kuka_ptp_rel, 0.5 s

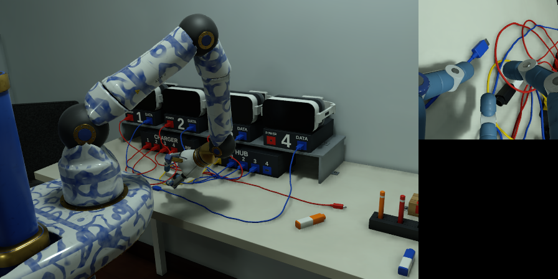R joints 37 52 15 121 -125 -50 75, 406 62 62, 4 82 -56, 87 25 42, 35, tips 0 -25 146, 22 13 147, -22 13 147. Torso joints 571. Base. Camera -521 -792 612, 75 57 -33, 58 -81 -6

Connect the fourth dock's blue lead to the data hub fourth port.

PTP_REL {A1 -1.86, A2 2.72, A3 0.04, A4 -1.66, A5 -0.71, A6 0.63, A7 -0.72}
GRIP(34.8)
